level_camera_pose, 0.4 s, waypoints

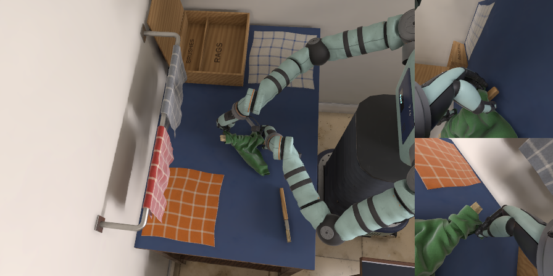R -45 1300 572, 1 100 0, -100 1 -5, 0, tips 9 38 105, 18 35 103, 5 48 109. L 87 1339 536, -34 94 -1, 3 0 -100, 36, tips 13 -15 104, 18 -64 105, 3 -64 105. Base. Camera 1364, -8 92 38, 100 9 0
R489825393501600500400501495000t500500500i500500500m500500500 L522835384466594499503500400036t500500500i500500500m500500500 B500500500

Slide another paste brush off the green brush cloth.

Rt506520492i498493496m499486493 L522836384466594499503500400036
